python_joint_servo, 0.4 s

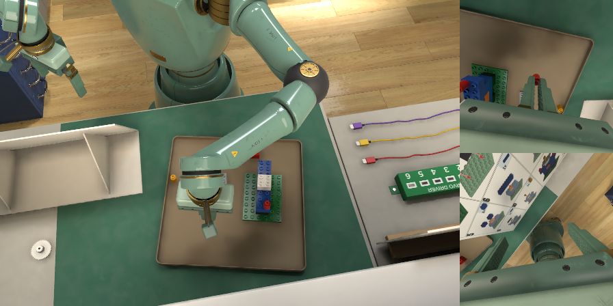R joints 133 13 -100 94 -95 103 -134, 475 -5 217, 0 0 -100, 0 -100 0, 110. L joints 109 66 -91 87 127 -111 82, 549 445 108, 2 0 -100, 44 -90 1, 8. Torso joints 198. Base. Camera 790 671 978, -40 -27 -88, -52 86 -2
right.servo_j([2.322, 0.220, -1.739, 1.638, -1.658, 1.802, -2.346])
right.gripper.move(0.110)
left.servo_j([1.903, 1.158, -1.594, 1.510, 2.221, -1.945, 1.438])
left.gripper.move(0.008)
torso.move(0.198)
base.move(0.000, 0.000, 0.000)

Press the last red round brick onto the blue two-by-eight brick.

left.servo_j([1.995, 1.441, -1.576, 1.816, 2.360, -2.118, 1.570])
left.gripper.move(0.000)
